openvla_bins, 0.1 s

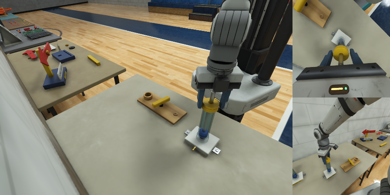R 203 20 484, 7 79 61, 99 1 -12, 56. Base. Camera 519, -7 -79 -61

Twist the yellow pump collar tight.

128 128 128 125 94 101 136 128 128 128
